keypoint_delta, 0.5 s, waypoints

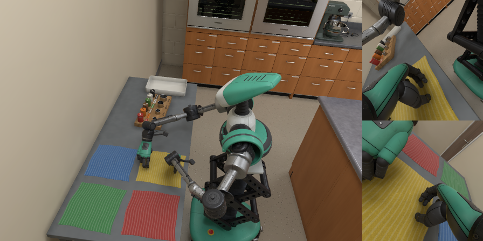R -116 1175 1064, 1 100 0, -15 0 -99, 27, tips 15 27 125, 24 71 125, 6 67 125, -10 40 66, -21 39 60. L 49 1175 1034, -1 100 2, -14 1 -99, 25, tips 15 -23 125, 24 -65 126, 6 -60 126, -10 -40 66, -22 -39 60. Base. Camera 1190, 4 62 78, 100 -7 0

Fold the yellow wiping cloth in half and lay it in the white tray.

R499505500497500473505499527t502527490i498485497m500485495r500500495l501500495 L500504498501499506499499495t500500500i500501500m500510500r500500499l500500500 B500500500
